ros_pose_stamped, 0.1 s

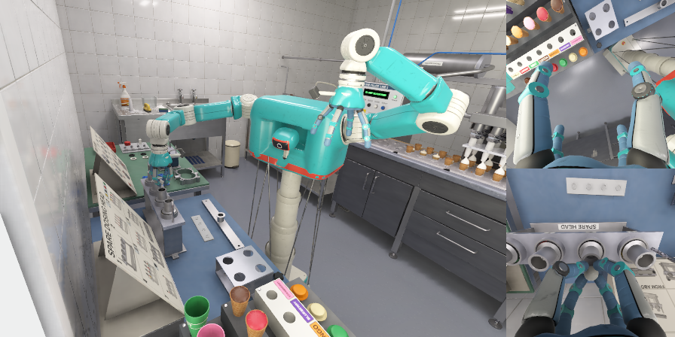R 541 -286 262, 1 1 -100, 90 43 1, 16, tips 0 -13 123, 14 0 124, 0 16 123, -15 0 123. L 391 322 572, 0 0 -100, 0 -100 0, 126, tips 0 73 123, 73 0 123, 0 -73 123, -73 0 123. Base. Camera 1037 540 736, -73 -56 -39, -63 77 8
right_pose: {position: {x: 0.5406, y: -0.2861, z: 0.2624}, orientation: {x: 0.532, y: 0.846, z: 0.004, w: 0.001}}
right_gripper: {position: 0.0161}
right_thumb: {thumb_x: 0.0000, thumb_y: -0.0133, thumb_z: 0.1232}
right_index: {index_x: 0.0144, index_y: 0.0000, index_z: 0.1238}
right_middle: {middle_x: 0.0000, middle_y: 0.0162, middle_z: 0.1233}
right_ring: {ring_x: -0.0152, ring_y: 0.0000, ring_z: 0.1228}
left_pose: {position: {x: 0.3905, y: 0.3220, z: 0.5716}, orientation: {x: 1.000, y: 0.000, z: -0.001, w: 0.000}}
left_gripper: {position: 0.1261}
left_thumb: {thumb_x: 0.0000, thumb_y: 0.0727, thumb_z: 0.1231}
left_index: {index_x: 0.0728, index_y: 0.0000, index_z: 0.1231}
left_middle: {middle_x: 0.0000, middle_y: -0.0728, middle_z: 0.1231}
left_ring: {ring_x: -0.0728, ring_y: 0.0000, ring_z: 0.1231}
base: {forward: 0.0000, left: 0.0000, turn_left: 0.000}

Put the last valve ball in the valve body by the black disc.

right_pose: {position: {x: 0.5412, y: -0.2874, z: 0.2429}, orientation: {x: 0.533, y: 0.846, z: 0.004, w: 0.002}}
right_gripper: {position: 0.0016}
right_thumb: {thumb_x: 0.0000, thumb_y: -0.0044, thumb_z: 0.1185}
right_index: {index_x: 0.0005, index_y: 0.0000, index_z: 0.1168}
right_middle: {middle_x: 0.0000, middle_y: 0.0032, middle_z: 0.1173}
right_ring: {ring_x: -0.0049, ring_y: 0.0000, ring_z: 0.1177}
left_pose: {position: {x: 0.3904, y: 0.3219, z: 0.5717}, orientation: {x: 1.000, y: 0.000, z: -0.001, w: 0.000}}
base: {forward: -0.0001, left: 0.0000, turn_left: 0.000}
